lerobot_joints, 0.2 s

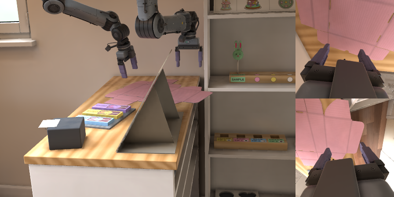R joints 1 0 15 92 -3 -93 -12, 428 -346 148, 0 0 -100, 0 -100 0, 94. L joints 43 3 -75 54 -45 -43 5, 499 -29 95, 23 -9 -97, -94 26 -24, 94. Torso joints 724. Base. Camera -1436 -648 534, 93 25 -28, 25 -97 -5
{"right_j1.pos": 1.2, "right_j2.pos": 0.2, "right_j3.pos": 15.2, "right_j4.pos": 91.7, "right_j5.pos": -3.4, "right_j6.pos": -92.9, "right_j7.pos": -11.8, "right_grip.pos": 100, "left_j1.pos": 43.1, "left_j2.pos": 3.4, "left_j3.pos": -74.8, "left_j4.pos": 53.6, "left_j5.pos": -45.2, "left_j6.pos": -43.0, "left_j7.pos": 5.2, "left_grip.pos": 100, "t1.pos": 724.5, "forward.pos": 0.0, "left.pos": 0.0, "turn_left.pos": 0.0}

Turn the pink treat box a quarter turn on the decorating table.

{"right_j1.pos": 1.2, "right_j2.pos": 0.2, "right_j3.pos": 15.2, "right_j4.pos": 91.7, "right_j5.pos": -3.4, "right_j6.pos": -92.9, "right_j7.pos": -11.8, "right_grip.pos": 100, "left_j1.pos": 44.8, "left_j2.pos": 3.4, "left_j3.pos": -76.4, "left_j4.pos": 51.5, "left_j5.pos": -46.9, "left_j6.pos": -41.4, "left_j7.pos": 5.4, "left_grip.pos": 100, "t1.pos": 724.9, "forward.pos": 0.0, "left.pos": 0.0, "turn_left.pos": 0.0}
